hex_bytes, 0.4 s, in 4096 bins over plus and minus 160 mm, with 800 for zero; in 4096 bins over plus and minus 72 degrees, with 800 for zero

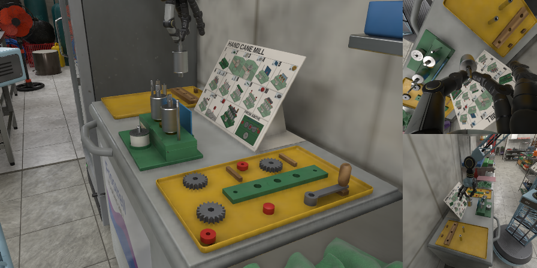R -72 124 1118, 4 100 7, 49 -8 87, 5, tips 0 -16 175, 30 95 177, 0 12 178, -30 96 176. Base. Camera 1286, 0 39 92, 100 0 0

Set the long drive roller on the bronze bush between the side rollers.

6403166F67F88027C2FFF800800800800800800800800800800800800800800800
